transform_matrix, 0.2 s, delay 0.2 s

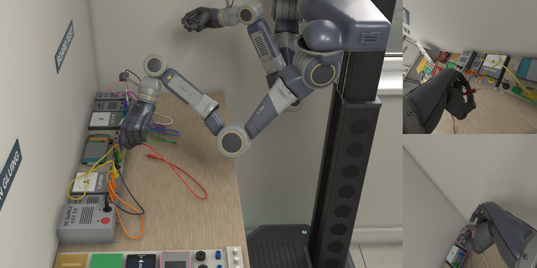R 435 -195 331, 89 19 -42, 21 -98 0, 10, tips 18 29 107, 18 65 108, 7 43 74, -10 40 66, -21 39 59. L 573 208 128, -6 5 -100, -56 -83 -1, 0, tips 17 -36 106, 18 -57 108, 7 -45 63, -10 -43 56, -22 -42 51. Base. Camera 432 1468 999, -3 -83 -55, -100 3 1
right matrix: 0.413 0.210 0.886 0.435 0.088 -0.978 0.191 -0.195 0.907 -0.001 -0.422 0.331; gripper: 0.010; thumb: 0.018 0.029 0.107; index: 0.018 0.065 0.108; middle: 0.007 0.043 0.074; ring: -0.010 0.040 0.066; little: -0.021 0.039 0.059
left matrix: 0.828 -0.558 -0.060 0.573 -0.556 -0.830 0.047 0.208 -0.076 -0.006 -0.997 0.128; gripper: 0.000; thumb: 0.017 -0.036 0.106; index: 0.018 -0.057 0.108; middle: 0.007 -0.045 0.063; ring: -0.010 -0.043 0.056; little: -0.022 -0.042 0.051
base: 0.000 0.000 0.000

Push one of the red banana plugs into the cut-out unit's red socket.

right matrix: 0.413 0.210 0.886 0.435 0.089 -0.978 0.191 -0.195 0.907 0.000 -0.422 0.331
left matrix: 0.565 -0.797 -0.211 0.598 -0.740 -0.603 0.298 0.253 -0.364 -0.012 -0.931 0.145; thumb: 0.019 -0.043 0.103; index: 0.019 -0.051 0.105
